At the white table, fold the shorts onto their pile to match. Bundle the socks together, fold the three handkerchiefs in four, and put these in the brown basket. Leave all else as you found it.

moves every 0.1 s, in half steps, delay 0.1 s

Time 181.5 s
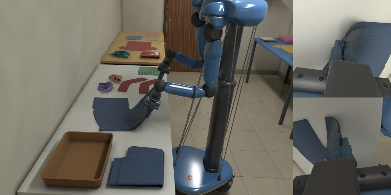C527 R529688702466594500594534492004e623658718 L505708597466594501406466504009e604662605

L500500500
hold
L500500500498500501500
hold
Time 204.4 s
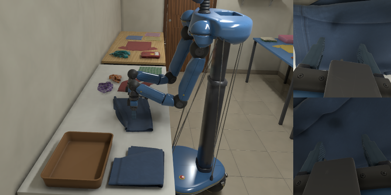C527 R475723674494600500499500600080e552682701 L484723622500600500499500600071e560685608

R489522510501482496504 L496522499502482499503
R487522511501482496500 L494524500500482500500
R488522508500482494505 L496524501500482500504
R490520508501484496500 L496520501500484500500
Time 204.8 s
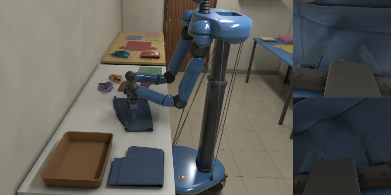C527 R472728676497600500486500599084e549681701 L483728622501600500486500599071e560685608

R490516508501488497500 L496516499500488500500
R496508506499492498500
R501502502 L500502500501498502500
R502500499500500500500
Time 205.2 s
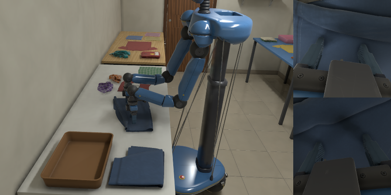C527 R470732677500600500477500597085e546679701 L482732622501600500478500597075e559685608

hold
hold
hold
R490500497 L491500499
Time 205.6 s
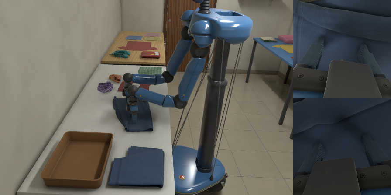C527 R470732677500600500477500597085e546680701 L482732622500600501477499597075e560685608

R482500496 L482500496
R477500495 L479500494
R475500496 L477498495
R475500496501500502500 L477500495
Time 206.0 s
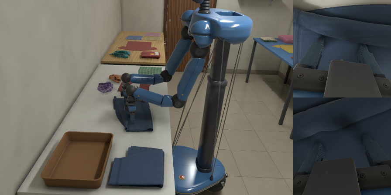C527 R466732676501600500477500597085e543678700 L478732621500600501477499597075e557684608

R475498494 L475500494
R474498492 L475500494
R470498491 L473498495
R468500492498500501500 L470500493
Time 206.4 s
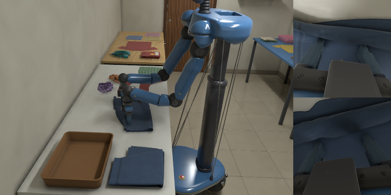C527 R461732675500600500477500597085e538675699 L473732620500600501477499597075e552682609

R466500493499500503500 L468500492
R466500495 L468500492
R468500492 L468498494
R468498492 L468498494
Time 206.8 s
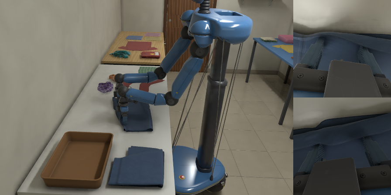C527 R453732673499600500477500597085e531671697 L466732619500600501477499597075e545680609

R466498493499500503500 L468500494
R468500492 L470500493
R470500493 L472500493
R470498493 L472498493
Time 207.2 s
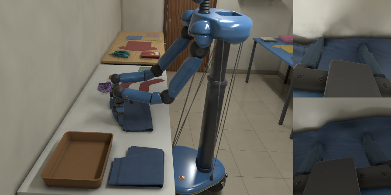C527 R446732672498600499476500597085e524665695 L459732617500600501477499597075e539677609

R473498495 L475498494
R475500496 L477500495
R477500495501500502500 L478500497
R477498495 L480500496
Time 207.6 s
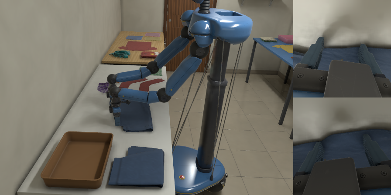C527 R440732670498600499477500597085e517658693 L453732616500600501477499597075e533674609

R481498494 L482498496
R489498498 L489498498
hold
hold
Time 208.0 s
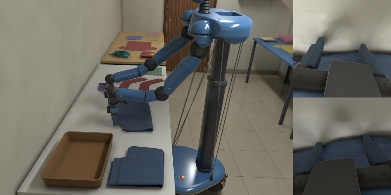C527 R436732670497600500476500597085e512652692 L450732615500600501477499597075e530671609

hold
hold
hold
R500490500e503494501 L500490500e498490501
R500474500e503478501 L500474500e498474501
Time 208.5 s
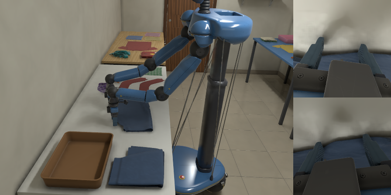C527 R436732670497600500476500597085e512652692 L450732615500600501477499597075e530671609

R502458499e503466501 L500458500e498462501
R502450499e504464501 L502450499e500458500
R502452499e503464501 L502450499e500460500
R500458500e503464501 L502458499e500460500
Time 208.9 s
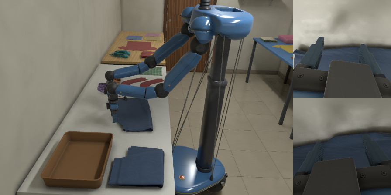C527 R436724670497600500476500597085e512646692 L449724615500600501477499597075e529665609

R500468500e498460501 L500470500e500460500
Re496464499 L500486500e498470501
hold
hold
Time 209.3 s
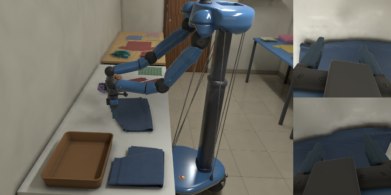C527 R436717669497600500476500597085e512637692 L450717615500600501477499597075e529657609

R500498500
hold
hold
B498497507
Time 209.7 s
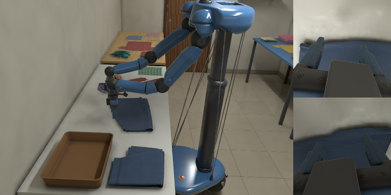C527 R436717669497600500476500597085e512637692 L450717615500600501477499597075e530657609

B497490520
B495482535
B494475548
B493469559
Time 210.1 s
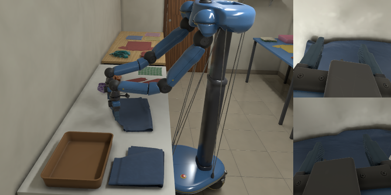C527 R438717662497600500469499595085e511637691 L455717609500600501470499595075e534657608

B492466566
B492465569
B492465569
B493466566
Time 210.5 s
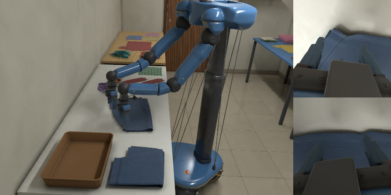C527 R443717644497600499450500587085e510637687 L471717596500600500451499587075e548657611

B493470559
B494476549
B496483536
B498490522
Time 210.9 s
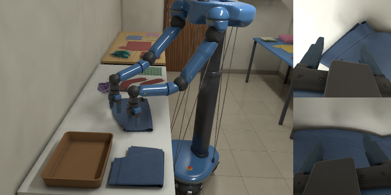C527 R451717630498600498436500577085e509637683 L486717587500600500437499578075e560657616

hold
hold
hold
hold
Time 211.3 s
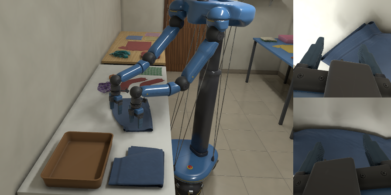C527 R452717628498600499435500576085e508637682 L488717585500600501435499576075e562657616

hold
R501500510500504500500 L505500520500504500500
R501502516500510500496 L507502538500510500497
R502502518500512500500 L509502545500512500500
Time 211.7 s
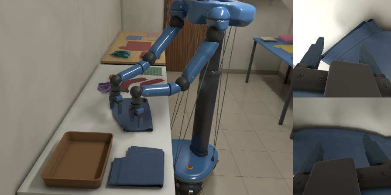C527 R452717629498600499436500577085e509638683 L489717588500600501437499578075e563657617

R502502518500512500494 L510502547500512500500
R500504519500512500500 L511504549500512500500
R501504521499514498500 L511504551500514500500
R501502523499514498500 L511504556501514502500
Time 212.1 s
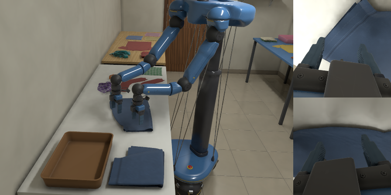C527 R452718633498600499444500583079e511642687 L491718599500600500445500583072e567661622

R502504525500514500495 L512504559499514503496
R502504525500516500500 L513504563498516501500
R503504527502518499500 L514504565500516500500
R503504527502518499500 L514504567500518500500
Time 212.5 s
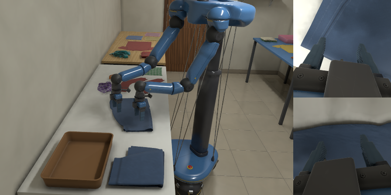C527 R452719639498600499454500589074e513647691 L493719612498600499455500589068e572664628

R501506527500518500495 L515506569500518500497
R501504527499518498500 L513506569501518502500
R501504529499516498497 L513504569501518502500
R501504527500516500500 L513504568500516500500
